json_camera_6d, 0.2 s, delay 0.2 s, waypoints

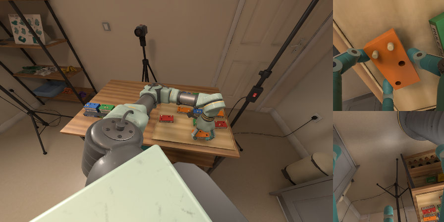R 378 283 114, 0 71 71, -57 -58 58, 142, tips 0 -82 147, 71 41 147, -71 41 147. L 193 135 626, 0 70 71, 5 -71 70, 59, tips 0 39 147, 31 -19 146, -32 -19 146. Base. Head 55 45. Camera 577, 0 -71 -71
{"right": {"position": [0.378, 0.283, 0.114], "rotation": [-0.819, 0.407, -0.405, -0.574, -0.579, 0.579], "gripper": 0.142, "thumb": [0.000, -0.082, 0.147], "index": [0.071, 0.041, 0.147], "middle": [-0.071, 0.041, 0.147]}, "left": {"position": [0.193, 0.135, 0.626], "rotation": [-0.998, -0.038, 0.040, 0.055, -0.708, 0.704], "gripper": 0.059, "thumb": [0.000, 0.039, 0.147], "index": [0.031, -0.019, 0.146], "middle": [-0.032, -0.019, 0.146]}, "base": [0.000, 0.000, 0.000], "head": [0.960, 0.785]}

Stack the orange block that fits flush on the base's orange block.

{"right": {"position": [0.378, 0.283, 0.114], "rotation": [-0.819, 0.408, -0.404, -0.574, -0.579, 0.579], "gripper": 0.142, "thumb": [0.000, -0.082, 0.147], "index": [0.071, 0.041, 0.147], "middle": [-0.071, 0.041, 0.147]}, "left": {"position": [0.151, 0.109, 0.623], "rotation": [-0.998, -0.041, 0.048, 0.063, -0.711, 0.700], "gripper": 0.044, "thumb": [0.000, 0.032, 0.145], "index": [0.028, -0.016, 0.145], "middle": [-0.029, -0.015, 0.145]}, "base": [0.000, 0.000, 0.000], "head": [0.950, 0.786]}
